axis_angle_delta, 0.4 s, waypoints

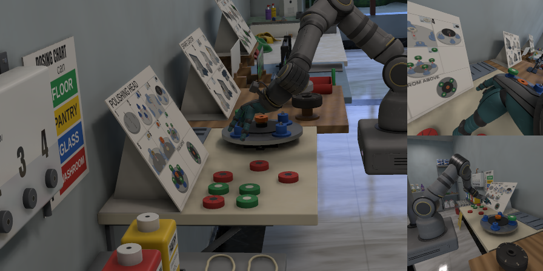R 504 205 99, 51 24 -82, 43 -90 0, 59, tips 12 -9 104, 13 87 104, 5 36 62. Base. Camera 309 1897 581, 16 -95 -27, -99 -15 -6

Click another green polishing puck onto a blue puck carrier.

position: 0.1 14.8 -4.0; rotation: 0.01 -0.03 1.00 11.9; gripper: 5.9; thumb: 0.0 0.0 0.0; index: 0.0 0.0 0.0; middle: 0.0 0.0 0.0
base: 0.0 0.0 0.0
